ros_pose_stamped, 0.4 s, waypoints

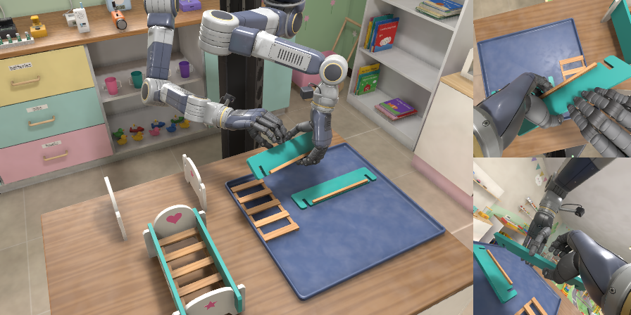R 427 309 980, 11 77 -63, 1 63 78, 38, tips 15 20 124, 21 74 125, 4 73 126, -12 74 121, -27 76 109. L 405 359 946, 0 -64 -77, -46 -68 57, 56, tips 15 -11 124, 21 -81 126, 4 -81 125, -13 -81 121, -27 -80 109. Base. Camera 1225 517 1609, -71 -29 -64, -37 93 -1
right_pose: {position: {x: 0.4274, y: 0.3090, z: 0.9799}, orientation: {x: 0.028, y: 0.901, z: 0.430, w: 0.047}}
right_gripper: {position: 0.0382}
right_thumb: {thumb_x: 0.0147, thumb_y: 0.0202, thumb_z: 0.1243}
right_index: {index_x: 0.0211, index_y: 0.0737, index_z: 0.1252}
right_middle: {middle_x: 0.0043, middle_y: 0.0731, middle_z: 0.1257}
right_ring: {ring_x: -0.0120, ring_y: 0.0742, ring_z: 0.1214}
right_little: {little_x: -0.0274, little_y: 0.0760, little_z: 0.1088}
left_pose: {position: {x: 0.4046, y: 0.3586, z: 0.9463}, orientation: {x: 0.914, y: -0.223, z: 0.079, w: 0.329}}
left_gripper: {position: 0.0557}
left_thumb: {thumb_x: 0.0150, thumb_y: -0.0106, thumb_z: 0.1245}
left_index: {index_x: 0.0208, index_y: -0.0812, index_z: 0.1255}
left_middle: {middle_x: 0.0045, middle_y: -0.0814, middle_z: 0.1253}
left_ring: {ring_x: -0.0133, ring_y: -0.0809, ring_z: 0.1211}
left_little: {little_x: -0.0272, little_y: -0.0803, little_z: 0.1089}
base: {forward: 0.0000, left: 0.0000, turn_left: 0.000}

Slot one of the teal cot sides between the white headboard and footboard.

right_pose: {position: {x: 0.4308, y: 0.3282, z: 0.9610}, orientation: {x: 0.042, y: 0.898, z: 0.436, w: 0.036}}
right_gripper: {position: 0.0385}
right_thumb: {thumb_x: 0.0146, thumb_y: 0.0195, thumb_z: 0.1241}
right_index: {index_x: 0.0211, index_y: 0.0738, index_z: 0.1252}
right_ring: {ring_x: -0.0120, ring_y: 0.0742, ring_z: 0.1213}
right_little: {little_x: -0.0274, little_y: 0.0761, little_z: 0.1088}
left_pose: {position: {x: 0.4047, y: 0.3587, z: 0.9465}, orientation: {x: 0.914, y: -0.223, z: 0.079, w: 0.329}}
left_gripper: {position: 0.0413}
left_thumb: {thumb_x: 0.0150, thumb_y: -0.0226, thumb_z: 0.1235}
left_index: {index_x: 0.0208, index_y: -0.0753, index_z: 0.1253}
left_middle: {middle_x: 0.0038, middle_y: -0.0788, middle_z: 0.1254}
left_ring: {ring_x: -0.0123, ring_y: -0.0799, ring_z: 0.1221}
left_little: {little_x: -0.0271, little_y: -0.0783, little_z: 0.1089}
